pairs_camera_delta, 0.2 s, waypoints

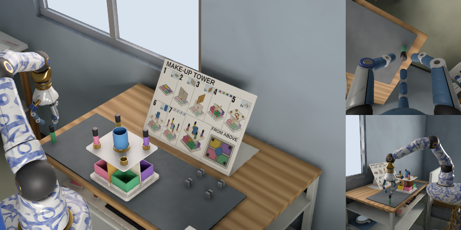R -459 19 2090, 3 82 57, -68 -40 61, 40, tips 0 -28 146, 24 14 146, -24 14 146. Base. Camera 2119, -3 -82 -58

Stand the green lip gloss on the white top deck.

position x=+0 y=+0 z=+1 rotation rx=+0.5 ry=-0.1 rz=+0.2 grip=-1 thumb thumb_x=+0 thumb_y=+1 thumb_z=+0 index index_x=+0 index_y=+0 index_z=+0 middle middle_x=+0 middle_y=+0 middle_z=+0 | base forward=+0 left=+0 turn_left=+0.0
